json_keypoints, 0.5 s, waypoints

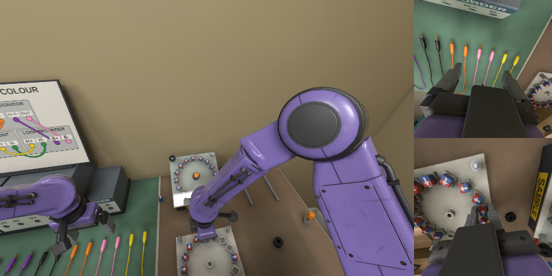R 368 -57 33, 0 0 -100, 100 -1 0, 25. L 409 280 122, 0 0 -100, 0 -100 0, 94. Base. Camera 134 -17 654, 77 -16 -62, -20 -98 0
{"right": {"points": [367.5, -57.3, 153.3, 345.4, -56.8, 33.2, 390.3, -57.2, 33.4]}, "left": {"points": [408.9, 280.1, 242.2, 409.4, 223.3, 122.2, 409.5, 337.3, 122.3]}, "base": [0.0, 0.0, 0.000]}

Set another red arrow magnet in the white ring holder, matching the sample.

{"right": {"points": [367.4, -57.4, 178.3, 347.4, -56.9, 58.2, 388.2, -57.2, 58.4]}, "left": {"points": [408.4, 279.7, 243.2, 408.2, 223.0, 123.0, 409.8, 337.0, 123.4]}, "base": [0.2, 0.0, 0.000]}
